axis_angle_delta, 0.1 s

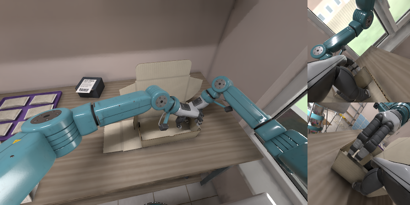R 471 -262 26, 0 0 -100, 4 100 0, 7, tips 15 37 123, 21 58 125, 5 59 124. L 409 -220 88, -1 -19 -98, 5 98 -19, 61, tips 15 -9 124, 21 -86 125, 4 -84 125. Base. Head -11 48. Camera 146 -15 557, 66 -13 -74, -20 -98 0

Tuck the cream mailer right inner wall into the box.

right position: 0.1 -0.1 -0.1; gripper: 0.0; thumb: 0.1 0.4 -0.1; index: 0.0 -0.2 -0.1; middle: 0.0 -0.1 -0.1
left position: 0.2 0.3 -1.2; rotation: 1.00 -0.03 -0.05 2.0; gripper: 5.9; thumb: 0.0 0.0 0.0; index: 0.0 1.4 0.0; middle: 0.0 -1.1 0.2
base: 0.0 0.0 0.0
head: 0.1 0.0
